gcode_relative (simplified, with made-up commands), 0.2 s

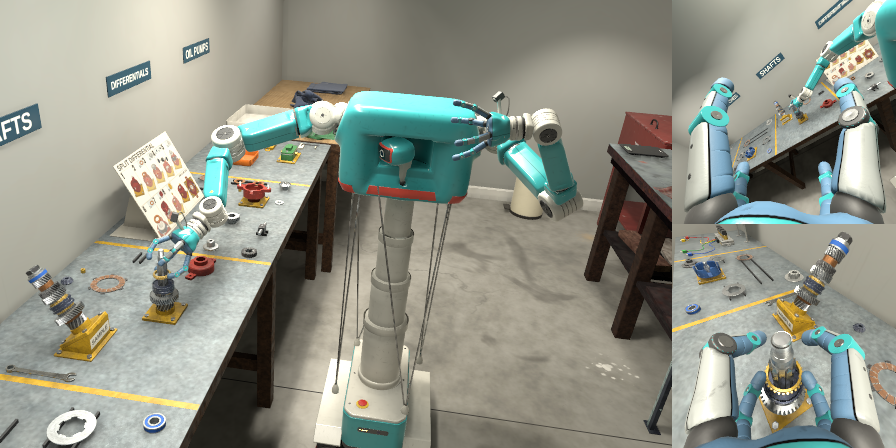R 564 -624 158, 77 -45 -45, -63 -45 -63, 58, tips 0 -34 123, 34 0 123, 0 38 123, -38 0 123. L 417 116 566, 2 -99 -14, -99 -4 12, 126, tips 0 73 123, 73 0 123, 0 -73 123, -73 0 123. Base. Camera 1845 -17 957, -90 -10 -43, -14 99 6

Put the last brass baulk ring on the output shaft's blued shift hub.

T1 G91 G1 X-0.3 Y0.0 Z-15.7 A0.0 B0.0 C0.0 S43.3
